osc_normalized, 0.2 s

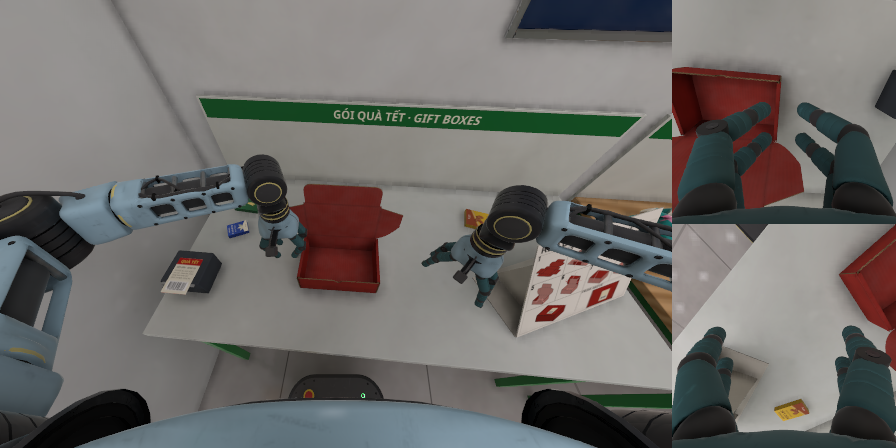R 351 -275 228, 0 0 -100, 72 69 0, 112, tips 19 -66 131, 19 66 131, -19 66 131, -19 -66 131. L 429 125 228, 1 0 -100, -1 100 0, 25, tips 19 21 131, 19 -21 131, -19 -21 131, -19 21 131. Base. Head 0 52. Camera 129 2 709, 61 0 -79, 0 -100 0

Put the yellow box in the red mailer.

[0.000, -0.005, -0.001, 0.000, 0.000, 0.000, -1.00, 0.000, 0.000, 0.000, 0.000, 0.000, 0.000, 0.000, 0.000, 0.000, 0.000, 0.000, 0.000, 0.000, -0.005, 0.001, 0.000, 0.000, 0.000, 0.54, 0.000, 0.000, 0.000, 0.000, 0.000, 0.000, 0.000, 0.000, 0.000, 0.000, 0.000, 0.000, -0.076, -0.147, 0.126, 0.000, 0.000]
